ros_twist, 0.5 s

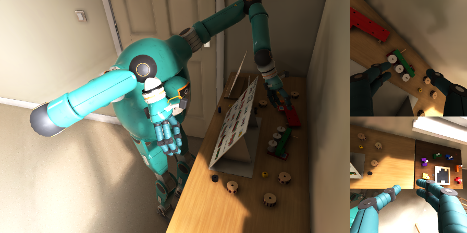R 440 -304 402, 42 -7 -90, 45 -85 27, 31, tips 0 -25 145, 12 24 146, -12 24 147. L 504 295 208, 48 4 -88, 78 -48 40, 73, tips 0 46 145, 12 -45 147, -12 -44 147. Base. Camera 822 -629 907, -59 52 -62, 72 68 -11

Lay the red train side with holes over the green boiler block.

right_twist: {linear: {x: 0.000, y: 0.000, z: 0.000}, angular: {x: 0.00, y: 0.00, z: 0.00}}
right_gripper: {position: 0.031}
right_thumb: {thumb_x: 0.000, thumb_y: 0.000, thumb_z: 0.000}
right_index: {index_x: 0.000, index_y: 0.000, index_z: 0.000}
right_middle: {middle_x: 0.000, middle_y: 0.000, middle_z: 0.000}
left_twist: {linear: {x: 0.004, y: 0.160, z: -0.152}, angular: {x: -0.42, y: 0.07, z: 1.09}}
left_gripper: {position: 0.074}
left_thumb: {thumb_x: 0.000, thumb_y: 0.000, thumb_z: 0.000}
left_index: {index_x: 0.000, index_y: 0.000, index_z: 0.000}
left_middle: {middle_x: 0.000, middle_y: 0.000, middle_z: 0.000}
cmd_vel: {linear: {x: 0.000, y: 0.000}, angular: {z: 0.000}}
